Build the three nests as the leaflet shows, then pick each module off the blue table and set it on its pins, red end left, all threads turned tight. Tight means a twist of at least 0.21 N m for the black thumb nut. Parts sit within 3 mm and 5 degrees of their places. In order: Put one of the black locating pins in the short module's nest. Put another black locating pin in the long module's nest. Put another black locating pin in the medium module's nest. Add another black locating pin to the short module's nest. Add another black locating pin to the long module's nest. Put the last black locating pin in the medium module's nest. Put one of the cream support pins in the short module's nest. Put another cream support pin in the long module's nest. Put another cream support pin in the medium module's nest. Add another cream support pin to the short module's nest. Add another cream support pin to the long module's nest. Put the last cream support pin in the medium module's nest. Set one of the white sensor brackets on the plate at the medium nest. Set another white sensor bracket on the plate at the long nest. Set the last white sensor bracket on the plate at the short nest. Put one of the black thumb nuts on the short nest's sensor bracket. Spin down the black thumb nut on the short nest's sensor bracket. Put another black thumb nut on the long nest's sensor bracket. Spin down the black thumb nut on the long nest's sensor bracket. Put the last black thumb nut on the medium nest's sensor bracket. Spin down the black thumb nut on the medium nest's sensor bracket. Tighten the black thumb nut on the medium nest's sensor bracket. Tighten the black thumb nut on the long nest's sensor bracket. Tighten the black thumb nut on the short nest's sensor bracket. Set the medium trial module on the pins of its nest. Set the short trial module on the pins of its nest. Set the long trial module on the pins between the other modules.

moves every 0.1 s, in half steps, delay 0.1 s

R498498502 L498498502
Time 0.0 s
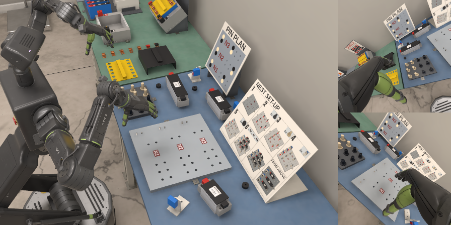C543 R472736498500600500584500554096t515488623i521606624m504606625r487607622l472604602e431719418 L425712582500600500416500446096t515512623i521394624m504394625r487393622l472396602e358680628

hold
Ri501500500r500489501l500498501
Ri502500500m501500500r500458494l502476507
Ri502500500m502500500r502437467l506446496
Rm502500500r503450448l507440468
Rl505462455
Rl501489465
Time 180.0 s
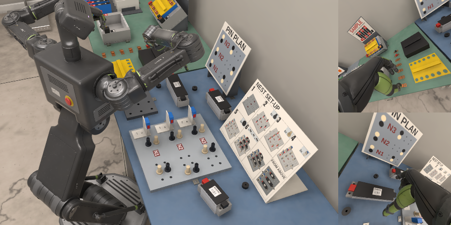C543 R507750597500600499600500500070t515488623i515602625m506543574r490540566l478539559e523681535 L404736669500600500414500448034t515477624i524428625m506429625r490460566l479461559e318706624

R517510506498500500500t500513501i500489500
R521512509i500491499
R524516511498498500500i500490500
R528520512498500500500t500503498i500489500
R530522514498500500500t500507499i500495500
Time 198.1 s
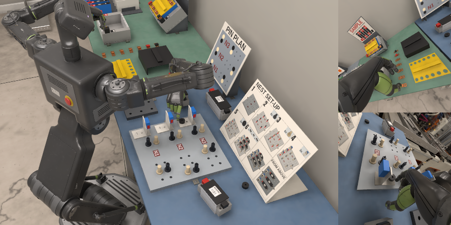C543 R512783557505600499483500401043t515507624i514589625m507543574r490540566l479539560e534702521 L404736669500600500414500448034t515477624i524428625m506429625r490460566l479461559e318705624

R530498439i501500500
R528512458
R516520488
R506514511i500501500
R499504522
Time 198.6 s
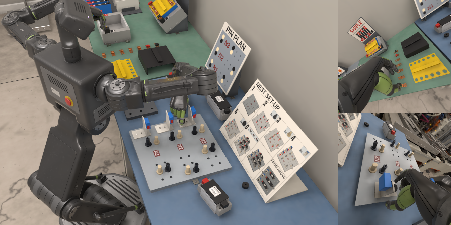C543 R517784548505600499483500401042t515507624i515586625m507543574r490540566l479539560e536702512 L404735669500600500414500448034t515477624i524428625m506429625r490460566l479461559e318705624

R485498524
R475498524e492496531
R480498529i500493501
R489494534i500490501
R488484518i501488501
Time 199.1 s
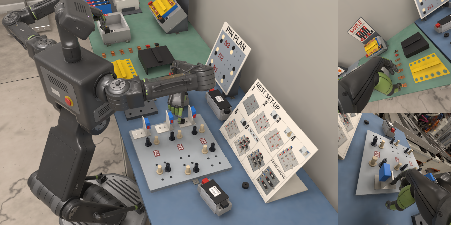C543 R514784554505600499483499401046t515507624i514594625m507543574r490540566l479539560e534702519 L404736669500600500414500448034t515477624i524428625m506429625r490460566l479461559e318706624

R489476491i501489500
R508484458i500498500
R530498439i500503500
R528512454i500504500
R516518486i500503500
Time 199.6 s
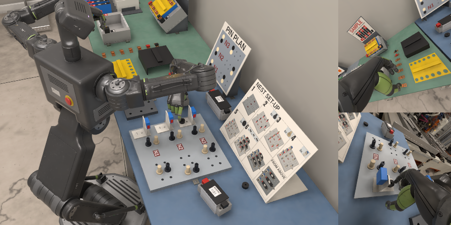C543 R515781550505600499483500401041t515507624i515583625m507543574r490540566l479539560e536701513 L404736669500600500414500448034t515477624i524428625m506429625r490460566l479461559e318706624

R506514511
R499504522
R485498524
R475498524
R480498529i500493500
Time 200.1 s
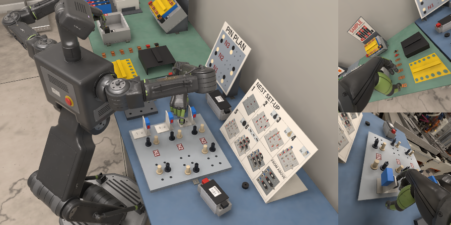C543 R516784551505600498483499401045t515508624i516592625m507543574r490540566l479539560e535703515 L404736669500600500414500448034t515477624i524428625m506429625r490460566l479461559e318706624

R490494532i500491500
R490484517i501489501
R489474495i501488501
R507482461i500498500
R530498437i500502500e514488440
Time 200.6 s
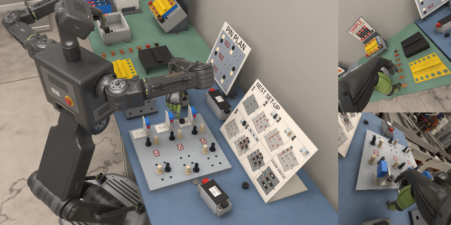C543 R512782556505600499483500401041t515507624i515583625m507543574r490540566l479539560e534702520 L404736669500600500414500448034t515477624i524428625m506429625r490460566l479461559e318706624

R530512453i500504500
R516520486
R506514511
R499504522
R485498524
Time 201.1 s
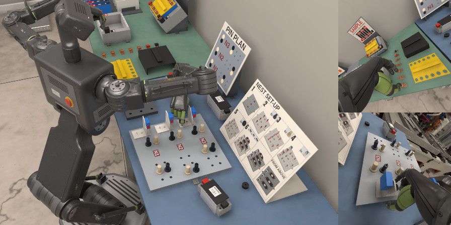C543 R517784549505600499483500401042t515508624i515586625m507543574r490540566l479539560e536702513 L404735669500600500414500448034t515477624i524428625m506429625r490460566l479461559e318706624

R475498526
R480498531i499493500
R489494534i499490501
R490484530i500486501
R489474520i502489501
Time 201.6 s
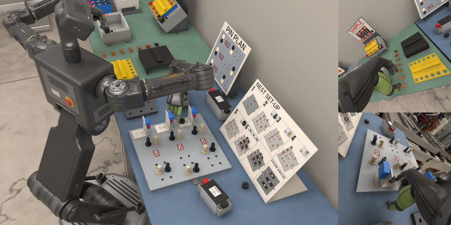C543 R513784556505600499483500401045t515507624i513592625m507543574r490540566l479539560e534703520 L404736669500600500414500448034t515477624i524428625m506429625r490460566l479461559e318706624

R491480505i501499500
Ri500503500
Ri500504500
R502498498
R502496500t500506500i500495500
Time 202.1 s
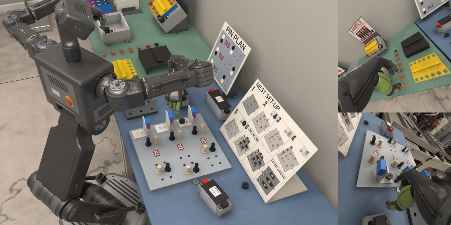C543 R511781559505600499483500401042t515507624i515585625m507543574r490540566l479539560e533701522 L404736669500600500414500448034t515477624i524428625m506429625r490460566l479461559e318706624

R498484502t500503500i500497500
R497468505500496500500t501513499i501487499m500500499r500500498l500501499
R489460522500486500500t500504500i500495500m500501501r500501500l501500500
R478460543500476502500t500503500i500496500r500500501
R469472565500466502500t500502500i500497500m500500501r500500501
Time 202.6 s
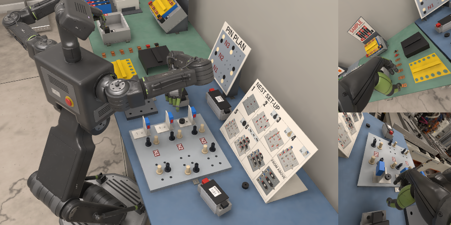C543 R510775562505600499488500401027t516517624i516575625m507543574r490540565l479539559e532698524 L404736669500600500414500448034t515477624i524428625m506429625r490460566l479461559e318706624

R463484584500456502500t500514498i501485497m500500497r500500498l500500498e454478587
R460496590500452502500t500503500i500497500m500500499r500500499l499500500e439474597
R458504591500452502500t499498501i499505501m500500501e436490590
R459512586500452502500r500500501l500500501
R461516586500452502500
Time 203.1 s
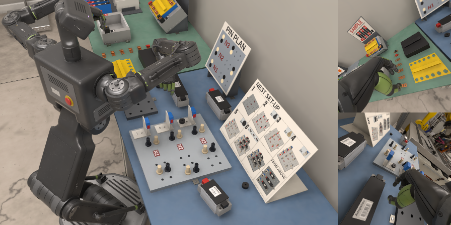C543 R500772584502600500528500404021t515522624i516571625m507544573r490540565l478539559e519694547 L404736669500600500414500448034t515477624i524428625m506429625r490460566l479461559e318706624

R460520588500452502500t500499500
R461522586500454502500e432532560
R463524580500456502500e440550549
R467526569500462500500e449556537
R479524549502472500500e461550524
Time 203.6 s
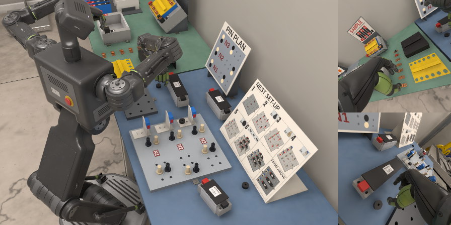C543 R489778608499600499566500425026t515519625i515575626m507544575r490540566l478539559e501703564 L404736669500600500414500448034t515477624i524428625m506429625r490460566l479461559e318706624

R488518528502482500500e476538513
R495510511e487520506
R500502502502498500500e494510503
Re498502500
hold
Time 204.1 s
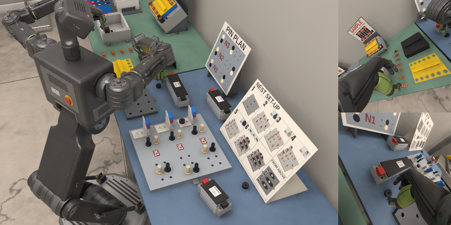C543 R485783617499600500577500436026t515519625i515575626m507544575r490540566l478539559e495711567 L404736669500600500414500448034t515477624i524428625m506429625r490460566l479461559e318706624

hold
R497516496e498526498
R495532497500500502500e494542499
R497538496e494546497
R499532496e494538497
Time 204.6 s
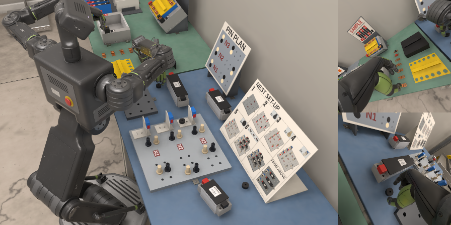C543 R484786617498600500577501436026t515519625i515575626m507544575r490540566l478539559e495715567 L404736669500600500414500448034t515477624i524428625m506429625r490460566l479461559e318706624

R499522496e494526499
hold
hold
hold
Rt500506500i500494500
hold
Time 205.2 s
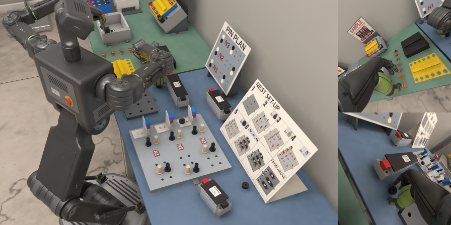C543 R484791617498600500577501436026t515519625i515575626m507544575r490540566l478539559e495720567 L404736669500600500414500448034t515477624i524428625m506429625r490460566l479461559e318706624

R501498496i500494500e499512496
Rt500505500i500494500e499512496
Rt500504500i500494500
Rt500505500i500494500
Rt500502499i500497499
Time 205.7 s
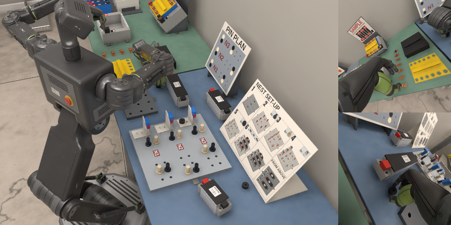C543 R485791617498600500577502436014t515526625i515567626m507544575r490540566l478539559e495722566 L404736669500600500414500448034t515477624i524428625m506429625r490460566l479461559e318706624

Rt501506498i501493498m500500498r500500499l501500499
Rt501511497i502489497m500500497r500500497l501500497
Rt501512497i502489497m500500497
R500494498t501512497i501489497m500500497r500500497l501500497
R500480498i501489497m500500497r500500497l501500497
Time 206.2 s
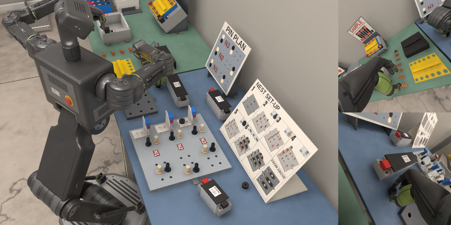C543 R484791617498600500577502436012t515527624i516564625m507544572r490540563l479539557e495722566 L404736669500600500414500448034t515477624i524428625m506429625r490460566l479461559e318706624

R499460496m500500497
R501438496m500500497r500500497l500500498
R501424496
R499434496m500500497r500501497l500501498
R500454498
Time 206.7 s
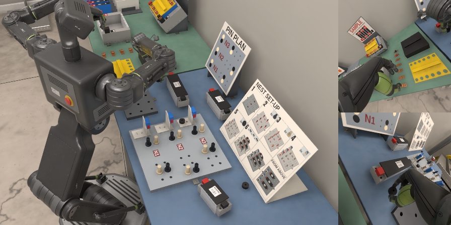C543 R485779616498600500577502436012t514527624i515564625m507544568r490540559l479539554e498715566 L404736669500600500414500448034t515477624i524428625m506429625r490460566l479461559e318706624

R502476498m500500497e497480505
Rm500500497r499501499l500501499
hold
hold
Rm500501499r500501499l500501499 B499500499
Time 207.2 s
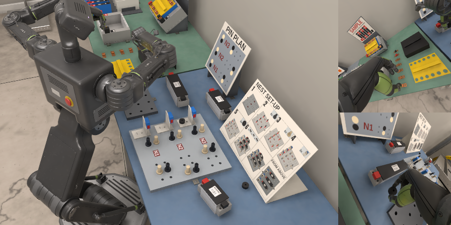C543 R485773617498600500577501436012t514527624i515564625m507544563r490541557l479541552e498711566 L404736669500600500414500448034t515477624i524428625m506429625r490460566l479461559e318706624

R499498496 B495498490
B488496473
B479495456
B473493445
B470492440
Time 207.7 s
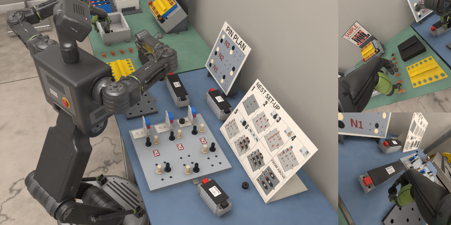C543 R490773606498600500572501430012t514527624i515564625m507545562r490542556l478542551e499711554 L413736665500600499411500455034t515477624i524428625m506429625r490460566l479461559e324706626

B471493441
B475494449
B483496464
B492498481
hold
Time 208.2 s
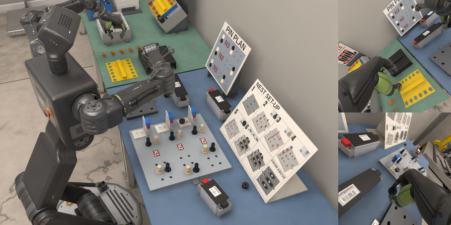C543 R497773575498600501557502418012t514527624i515564625m507545562r490542556l478542551e496711523 L433735647500600500404500473034t515477624i524428625m506429625r490460566l479461559e339706628

hold
hold
hold
hold
hold
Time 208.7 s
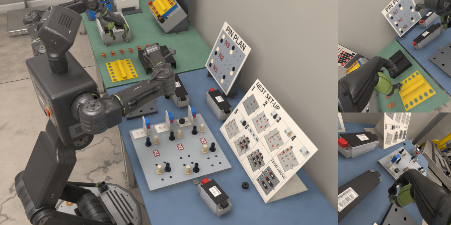C543 R498773575498600500556501417012t514527624i515564625m507545562r490542556l478542551e497711522 L435736648500600499403500474034t515477624i524428625m506429625r490460566l479461559e340706628

hold
hold
hold
R498490484500496500500
R494478469500492500500e521476477
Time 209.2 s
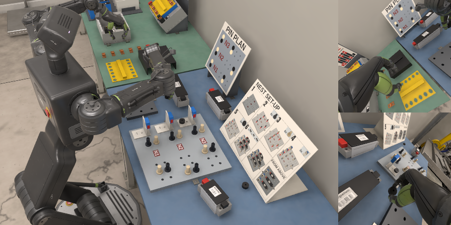C543 R498773574498600501556501417012t514527624i515564625m507545562r490542556l478542551e497711522 L435736647500600500403500474034t515477624i524428625m506429625r490460566l479461559e340706628

R489468449500486500500e529452464
R487462433500480500500e534436453
R483460418500476500500e532420443
R481464410500472502500e522404440
R481480408498472502500e518426441
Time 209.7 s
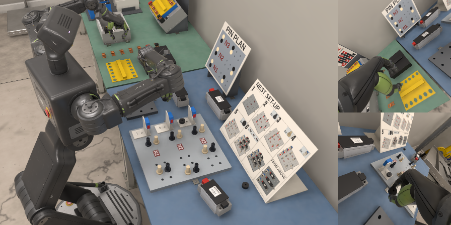C543 R495765560499600501568501427012t514528624i515564625m507545562r490542556l478542551e505697510 L435735647501600500403500474034t515477624i524428625m506429625r490460566l479461559e340706628

R481496410498474502500e511444448
R483522424498478502500e507464463
R488542441498482500500t503512498r500501500
R493560461498488500500
R495568477498492500500
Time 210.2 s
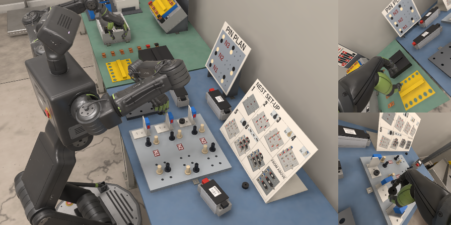C543 R490767538498600501583502445012t515528624i515564625m507545562r490542556l478542551e508684498 L435736647500600500403500474034t515477624i524428625m506429625r490460566l479461559e340706628

R496558486
R497538494
R499518496
hold
Rt501511497
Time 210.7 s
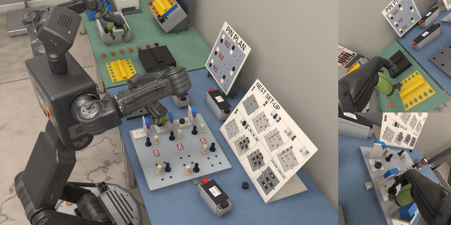C543 R489781535498600500585501448012t516528625i515565625m507545562r490543556l478542551e510692500 L435736647500600500403500474034t515477624i524428625m506429625r490460566l479461559e340706628

hold
hold
R498504498
R497510496
R497510496
R500508498
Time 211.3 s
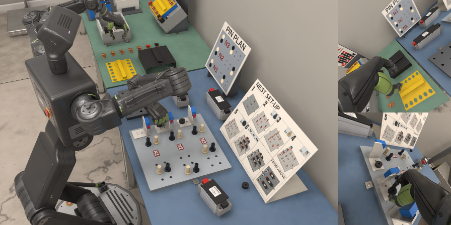C543 R489782535498600500585501447012t516528625i515565625m507545562r490543556l478542551e510693500 L435736647500600500403500474034t515477624i524428625m506429625r490460566l479461559e340706628

R500508498
R500508498
R500504498t500512497
R497502496
hold
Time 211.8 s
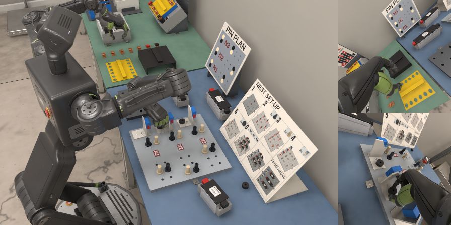C543 R489784535498600500585501447012t516528624i515565625m507545562r490543556l478542551e510695501 L435736647500600500403500474034t515477624i524428625m506429625r490460566l479461559e340706628

hold
R497500496500512500500t500513496i502486496
R497500496500524500500t500516495i503483495
R497500496500528500500
R497500496500530500500i503483494
R497500496500532500500t502516495
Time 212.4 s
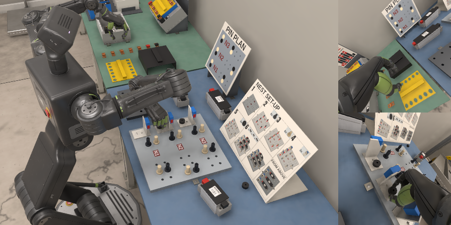C543 R489784535498600500577501436011t514529624i516564625m507545562r490543556l478542551e510696502 L435736647500600500403500474034t515477624i524428625m506429625r490460566l479461559e340706628

R497500496500532502500
R497500496502530502500
R497500496500526500500
R497500496500516500500
hold
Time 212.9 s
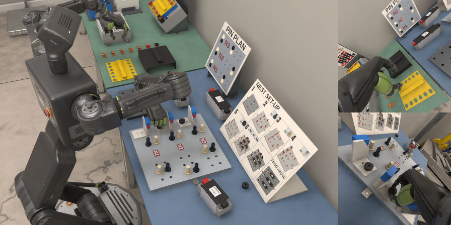C543 R489784535498600500556501417011t514528624i516564625m507545562r490543556l478542551e510699502 L435736647500600500403500474034t515477624i524428625m506429625r490460566l479461559e340706628

Rt504517495
hold
Rt503513497i501488497
Rt500504499i500496499
R497498496t499499500i500501500
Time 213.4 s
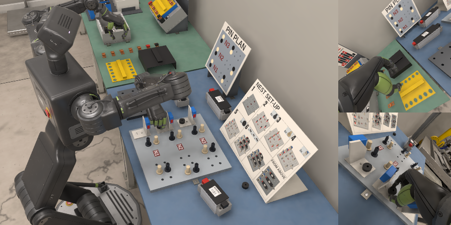C543 R489784535498600500553501415011t515528624i516564625m507545562r490543556l478542551e510699501 L435736647500600500403500474034t515477624i524428625m506429625r490460566l479461559e340706628

R497496496t499497500i500503500
R498492498t499495500i500505500
R500482498500502500500t499483500i500517500m500499505r500499502l500498504
R500476500500504500500t500482500i499519500m500499506r500498506l500499503
R497482506502514498500m499500507r500499504l501498506
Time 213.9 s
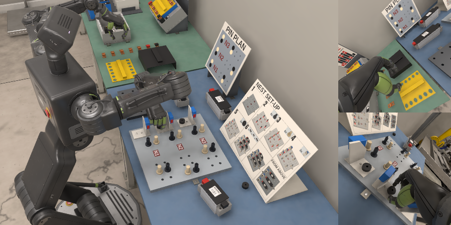C543 R489783535498600500553501415023t514520624i516573626m507545563r490543557l478541552e510698501 L435736647500600500403500474034t515477624i524428625m506429625r490460566l479461559e340706628

R496492515502526498500m499500506l501499504
R493498521502532498500i500501500m500500505r500500502l500500503
R491500523502536498500t501500500m500499504l500500502
R489500524501538496500r500500502l500500503
R487500522501538496500m500500501r500500502l500500503e487506524
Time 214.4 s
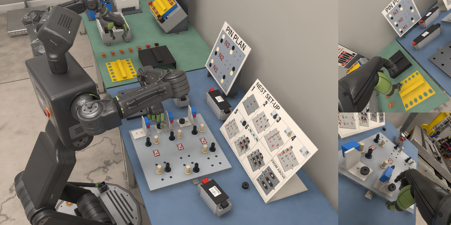C543 R488780540500600501532501405043t515507624i515586625m506544573r490541562l479540558e509699504 L435736647500600500403500474034t515477624i524428625m506429625r490460566l479461559e340706628

R489498522501536496500r500500502l500500503
R491498523501538496500l500500501
R493498523501536496500r500499501
R495500519501532496500r500499501l500500499
R496500513502524498500
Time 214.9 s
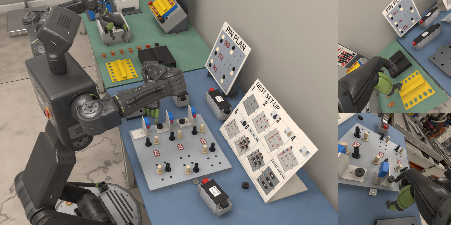C543 R485780547504600500496500400042t515507624i515586625m506544574r490541565l479539561e506702510 L435736647500600500403500474034t515477624i524428625m506429625r490460566l479461559e340706628

R495498509502516500500
hold
hold
R500498498500500500500
hold
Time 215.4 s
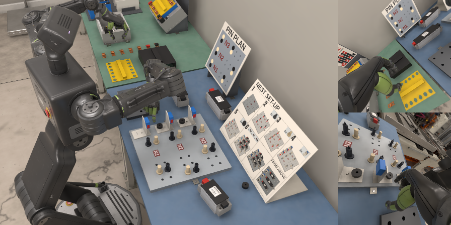C543 R484781550505600500483501401042t515507624i515586625m506544574r490540566l478539560e505703511 L435736647500600500403500474034t515477624i524428625m506429625r490460566l479461559e340706628

hold
R519508503
R540518509498500500500
R548514497
R544506480500500500500
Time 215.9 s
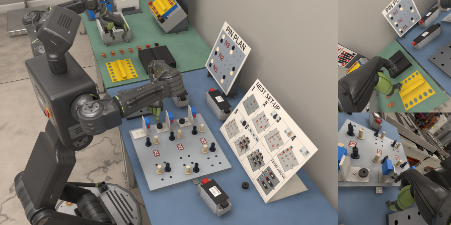C543 R490783551504600499483499401042t515507624i515586625m506544574r490540566l478539560e505705512 L435736647500600500403500474034t515477624i524428625m506429625r490460566l479461559e340706628

R528500458
R507498447
R482498458
R463500481i499505499
R457498508i498505499
